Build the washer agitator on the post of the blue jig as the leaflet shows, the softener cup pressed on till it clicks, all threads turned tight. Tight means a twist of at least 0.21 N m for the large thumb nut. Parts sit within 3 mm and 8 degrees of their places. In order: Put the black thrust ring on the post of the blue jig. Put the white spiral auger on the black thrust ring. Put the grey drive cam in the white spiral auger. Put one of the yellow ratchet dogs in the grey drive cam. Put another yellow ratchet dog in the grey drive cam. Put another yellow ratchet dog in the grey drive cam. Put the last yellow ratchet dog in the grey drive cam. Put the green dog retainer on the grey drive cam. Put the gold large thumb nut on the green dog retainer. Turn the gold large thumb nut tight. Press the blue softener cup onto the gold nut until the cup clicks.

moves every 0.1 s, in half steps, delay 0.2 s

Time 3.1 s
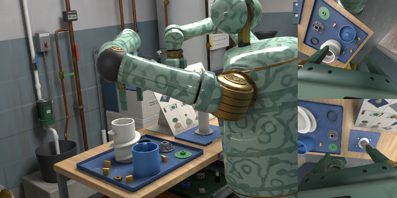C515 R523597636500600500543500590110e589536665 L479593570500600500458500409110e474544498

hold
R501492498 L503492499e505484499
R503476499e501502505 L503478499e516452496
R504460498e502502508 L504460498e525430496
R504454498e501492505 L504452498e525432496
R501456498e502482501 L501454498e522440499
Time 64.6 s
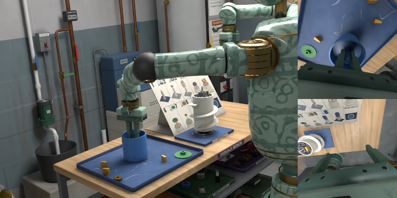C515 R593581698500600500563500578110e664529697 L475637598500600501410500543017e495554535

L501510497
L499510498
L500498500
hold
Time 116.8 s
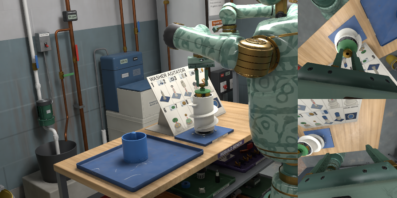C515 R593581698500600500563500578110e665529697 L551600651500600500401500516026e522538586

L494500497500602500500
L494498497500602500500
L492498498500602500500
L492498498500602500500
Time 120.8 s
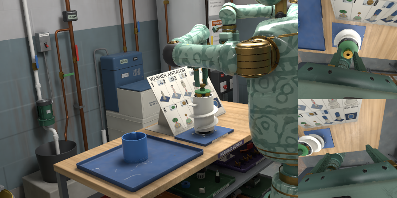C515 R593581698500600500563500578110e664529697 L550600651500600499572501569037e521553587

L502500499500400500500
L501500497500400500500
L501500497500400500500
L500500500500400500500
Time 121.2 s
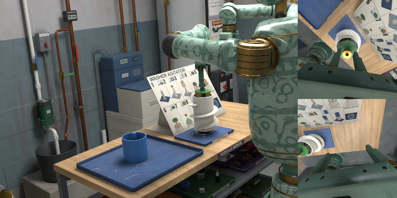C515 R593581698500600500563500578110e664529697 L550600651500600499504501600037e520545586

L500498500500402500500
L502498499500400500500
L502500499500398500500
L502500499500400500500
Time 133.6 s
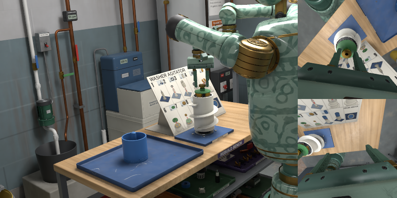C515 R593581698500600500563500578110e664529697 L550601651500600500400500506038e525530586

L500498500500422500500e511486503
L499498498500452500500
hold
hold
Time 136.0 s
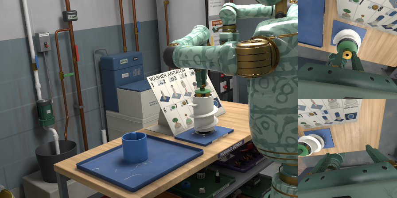C515 R593581698500600500563500578110e665529697 L551601652500600499574501567027e521555587

L497498495500600500500
L495498496500600500500
L494498494500598500500
L493500495500592500500e504520500
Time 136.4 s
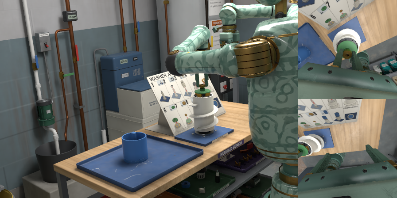C515 R593581698500600500563500578110e665529697 L551601652500600499600500497027e522561588

L493500495500578500511e502510499
L491500496501546502500
hold
hold
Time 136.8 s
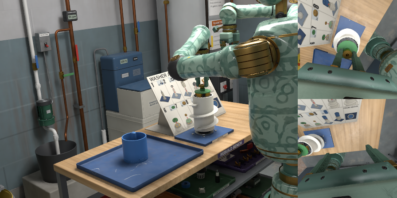C515 R593581698500600500563500578110e665529697 L551601651500600499579500438038e524566588

L504498500498500501500
hold
hold
hold
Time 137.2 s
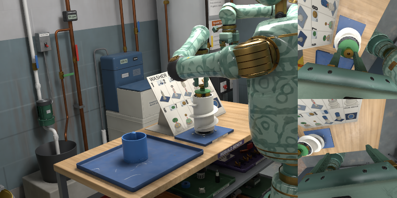C515 R593581698500600500563500578110e664529697 L550601651499600499577500436038e524566588

L499498498500468500500
L500498500500436500500
L502500499500416500500
L502500499500406500500
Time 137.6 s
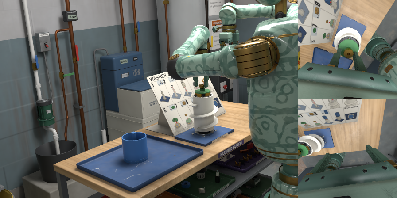C515 R593581698500600500563500578110e664529697 L550601651499600499586500450038e523565588

L501498497500400500500
L499498498500400500500
L500498500500400500500e494472497
L502498499500400500500
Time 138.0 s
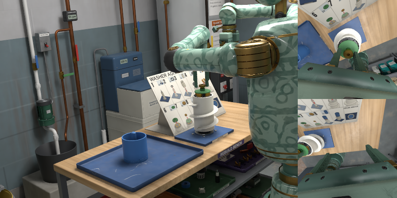C515 R593581698500600500563500578110e664529697 L550601651500600499598501519038e521558587

L502498499500400500500
L502498499500400500500
L502500499500400500500
L501498497500402500500
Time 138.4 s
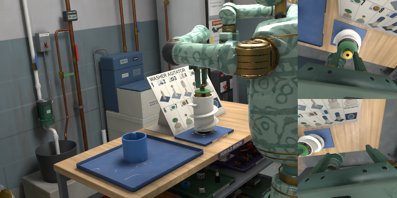C515 R592581698500600500563500578110e664529697 L550601651500600499557501582038e520551587

L500498500500400500500
L500498500500398500500
L502498499500402500500
L502498499500402500500
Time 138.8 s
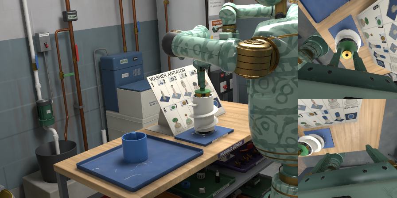C515 R593581698500600500563500578110e664529697 L550601651500600499484501599038e520543586

L501500497498400501500
L501500497498398501500
L502498499500398500500
L502498499500402500500
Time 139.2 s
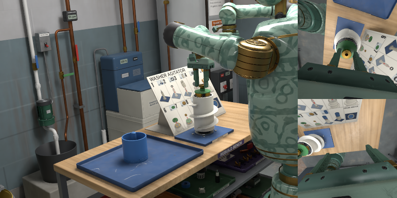C515 R593581698500600500563500578110e664529697 L550601651500600499420500560038e522536586

L500500500500402500500
L500500500500400500500
L502498499500408500500
L501498497500422500500e510484501
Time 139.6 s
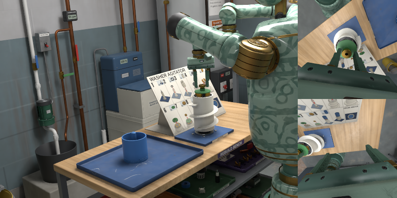C515 R593581698500600500563500578110e664529697 L550601651500600500401500488038e526528586

L501498497500454500500
hold
L500500500500498500500
hold
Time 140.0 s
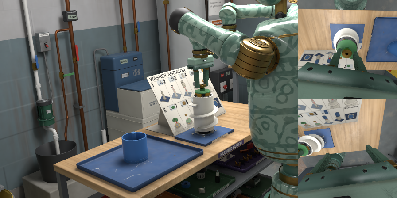C515 R593581698500600500563500578110e664529697 L550601651500600500417500444038e528524586

L502498499500506500486
L502498499500532500500
L499500498500560500500
L497498499502582499500
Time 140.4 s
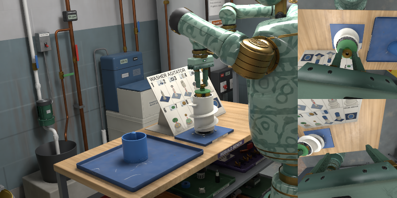C515 R593581698500600500563500578110e664529697 L551601651500600499415500448028e528524586

L497498499502596499500
L496498497500600500494
L496498497500600500500
L496498497500600500500
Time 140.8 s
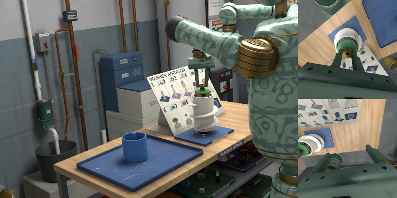C515 R593581698500600500563500578110e665529697 L551601651500600500401500510028e524531586

L496498497500600500500
L495498498500602500500
L495498498500600500500
L495498498500602500500
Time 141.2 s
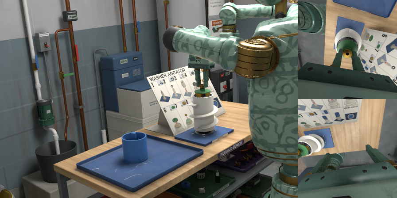C515 R593581698500600500563500578110e665529697 L551601651500600499435501576028e521539586

L495498498500602500500
L493498499502600499500
L493498499502600499500
L493498499501602502500
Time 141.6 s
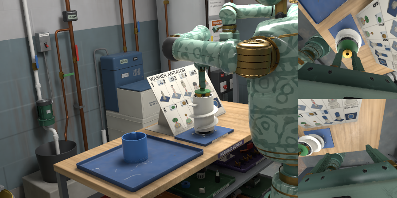C515 R593581698500600500563500578110e665529697 L551601651501600499507501600028e520547586

L493498499501602502500
L494498501503600501500
L494498501503600501500
L494498501503600501500
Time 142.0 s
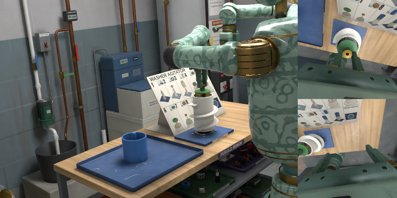C515 R593581698500600500563500578110e665529697 L551601651501600498574501567028e521555587

L494498501503600501500
L493498499503600501500
L493498499502598499500
L494498501500592500500
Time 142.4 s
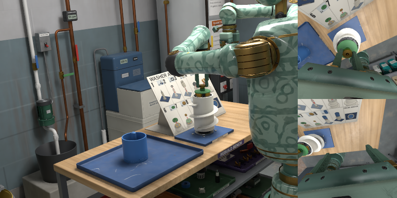C515 R593581698500600500563500578110e664529697 L551601651500600499600500497028e522562588

L494498501501580502510e505510502
L494498501501548502509
hold
hold
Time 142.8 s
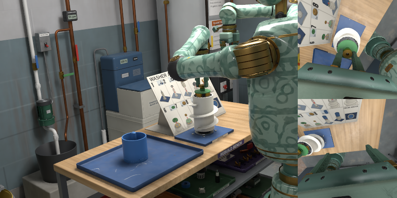C515 R593581698500600500563500578110e664529697 L551601651499600499579500438038e524567588

hold
hold
hold
L499500498500470500500
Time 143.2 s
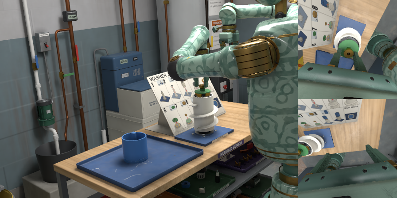C515 R593581698500600500563500578110e664529697 L550601651499600499577500436037e524566588

L501500497500436500500
L502498499500416500500
L502498499500404500500
L500498500500402500500
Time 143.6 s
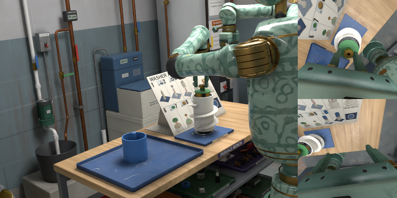C515 R593581698500600500563500578110e664529697 L550601651499600499593500463037e523564588

L500498500500400500500
L501498497500400500500
L501498497500400500500
L502498499500400500500
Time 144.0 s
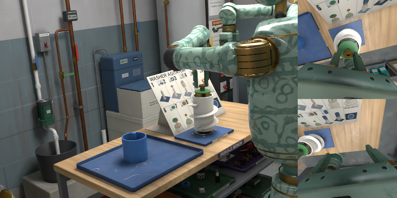C515 R593581698500600500563500578110e664529697 L550601651500600499593501537037e521556587

L502500499500400500500e499474498
L502500499500400500500
L502498499500400500500
L500498500500398500500
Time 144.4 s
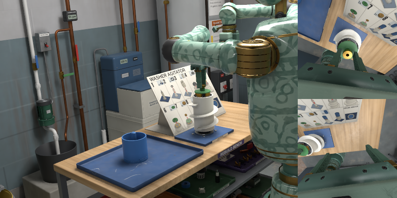C515 R593581698500600500563500578110e664529697 L550601651500600499541501591037e520549586

L500498500500400500500
L502498499500402500500
L501500497500400500500
L501500497498400501500
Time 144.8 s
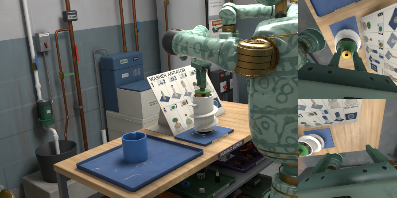C515 R593581698500600500563500578110e664529697 L550601651500600500466500594037e521542586

L502498499500400500500
L502498499500402500500
L502498499500400500500
L500498500500398500500
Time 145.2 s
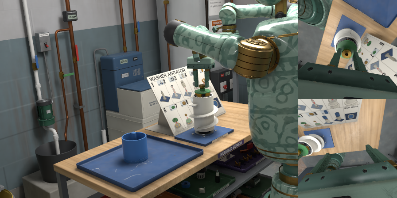C515 R593581698500600500563500578110e664529697 L550601651500600500410500544037e523534586

L499500498500402500500e523458501
L499500498500410500500e518468499
L500498500500422500500e508490502
L502498499500452500500
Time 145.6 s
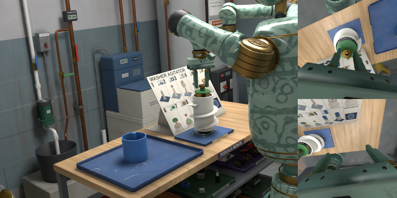C515 R593581698500600500563500578110e664529697 L550601651500600500404500470037e527526586

hold
hold
hold
L500498500500534500463
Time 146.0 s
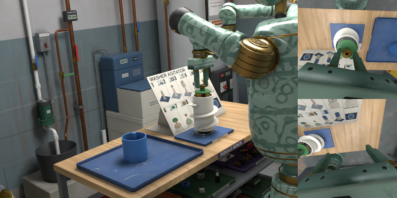C515 R592581698500600500563500578110e664529697 L550601651500600500417500444037e528524586

L500498500500568500500
L499500498500588500500
L497500499500602500500
L497500499500606500500
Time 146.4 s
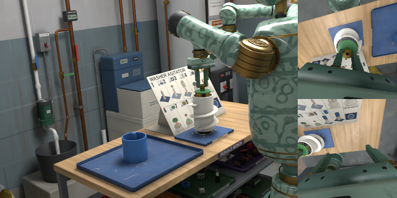C515 R593581698500600500563500578110e665529697 L551601651500600500403500475026e526527586

L497500499502608499500
L497500499501608497500
L495498498499608498500
L495498498500606500500
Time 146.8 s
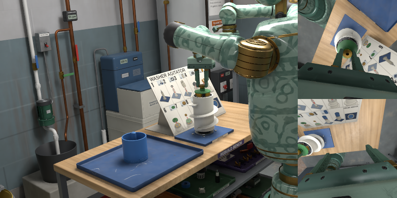C515 R593581698500600500563500578110e665529697 L551601651500600500415500552026e522536586

L495498498500606500500
L495498498500606500500
L495498498500608500500
L495498498500608500500
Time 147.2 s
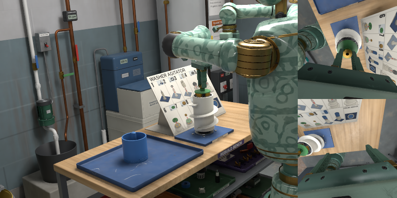C515 R593581698500600500563500578110e665529697 L551601651500600499479501598026e520544586

L493498499500600500500
L494498501502578499500
L494498501503552501500
L494498501501538502500
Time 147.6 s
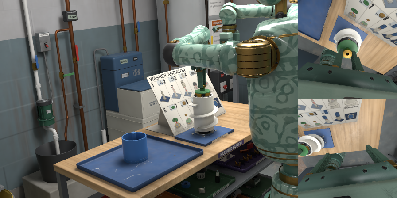C515 R593581698500600500563500578110e665529697 L551601651500600498554501584026e520552587

L494498501501536502500
L494498501501536502500
L494498501503536501500
L494498501502536499500
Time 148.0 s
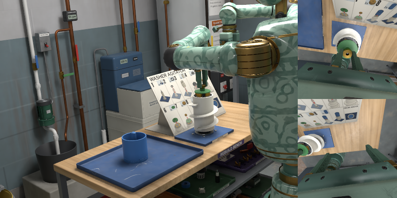C515 R593581698500600500563500578110e664529697 L551601651500600498577501564026e521556587

L494498501500536500500
L494498501501538502500
L494498501503536501500
L494498501503536501500
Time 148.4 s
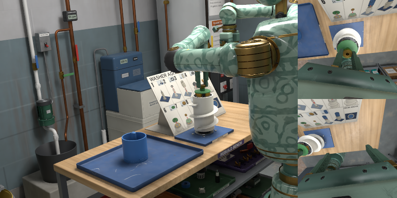C515 R593581698500600500563500578110e664529697 L551601651500600498592501539026e521558587

L494498501500536500500
L494498501500536500500
L494498501501538502500
L494498501503538501500
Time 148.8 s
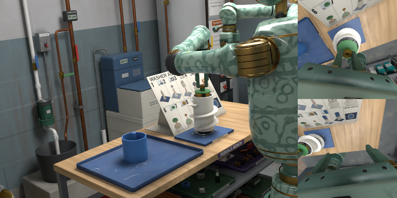C515 R593581698500600500563500578110e664529697 L551601651500600498599500512026e522561587

L494498501502536499500
L494498501500536500500
L494498501501536502500
L494498501501536502500
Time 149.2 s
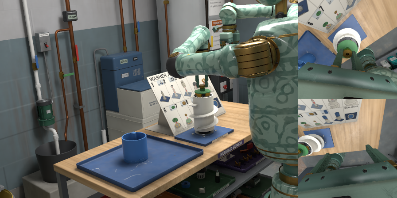C515 R593581698500600500563500578110e664529697 L551601651500600499599500483026e523563588

L494498501500536500500
L494498501500536500500
L494498501500536500500e499500498
L494498501502534499500
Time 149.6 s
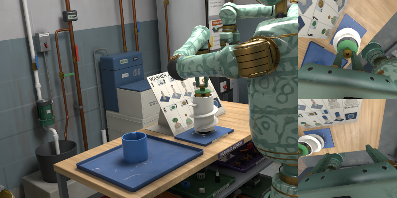C515 R593581698500600500563500578110e664529697 L551601651500600499590500457026e524566588

L494498501502530499500
L494498501501518502500
hold
hold
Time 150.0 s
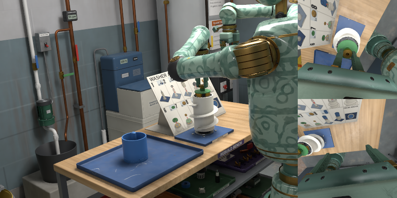C515 R593581698500600500563500578110e664529697 L551601651500600499577499437026e524567588

L494498501501506502500
L494498501501510502500
hold
hold
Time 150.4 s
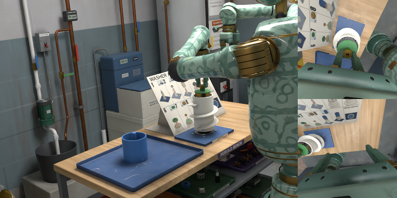C515 R593581698500600500563500578110e664529697 L551601651500600499575499434026e524567588

hold
L494498501501506502500
L494498501501510502500
hold
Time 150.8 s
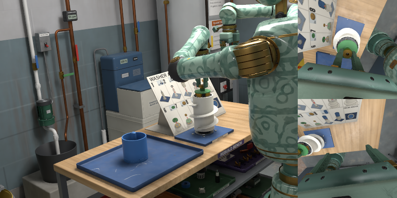C515 R593581698500600500563500578110e664529697 L551601651500600499573499432026e524567588

hold
hold
L500500500500500500500
hold
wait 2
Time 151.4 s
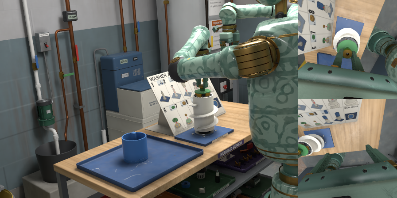C515 R593581698500600500563500578110e664529697 L551601651500600499571499429026e524568588

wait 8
L500500500500500500514
hold
L502496499
L499480498501500502500
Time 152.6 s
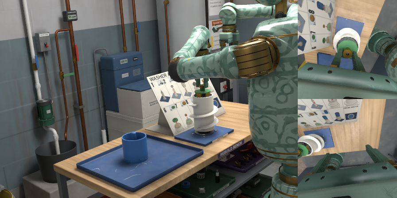C515 R593581698500600500563500578110e664529697 L551601651500600499571499429040e524568588

L492466498
L470468483500492500500
L447482463500482500500
L429498450500474500500
